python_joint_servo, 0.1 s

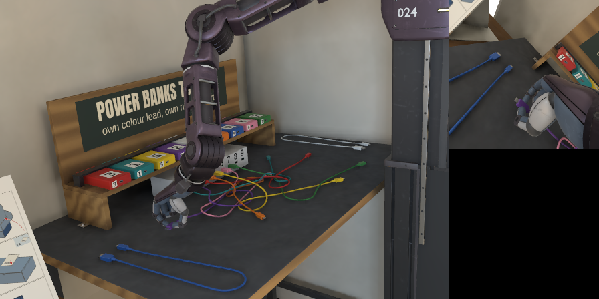R joints 61 56 -123 79 -141 58 -32, 381 -445 872, 1 0 -100, 11 -99 0, 3, tips 15 28 90, 15 48 91, 5 38 52, -9 35 47, -18 35 43. Torso joints 872. Base. Camera 1058 238 1322, -76 -58 -29, -59 81 -9
arm.servo_j([1.072, 0.973, -2.155, 1.387, -2.455, 1.020, -0.555])
arm.gripper.move(0.003)
arm.move_thumb(0.015, 0.028, 0.090)
arm.move_index(0.015, 0.048, 0.091)
arm.move_middle(0.005, 0.038, 0.052)
arm.move_ring(-0.009, 0.035, 0.047)
arm.move_little(-0.018, 0.035, 0.043)
torso.move(0.872)
base.move(0.000, 0.000, 0.000)

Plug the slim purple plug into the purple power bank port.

arm.servo_j([1.162, 1.083, -2.141, 1.556, -2.424, 1.141, -0.562])
arm.gripper.move(0.000)
arm.move_thumb(0.015, 0.037, 0.086)
arm.move_index(0.017, 0.040, 0.086)
arm.move_little(-0.018, 0.036, 0.043)
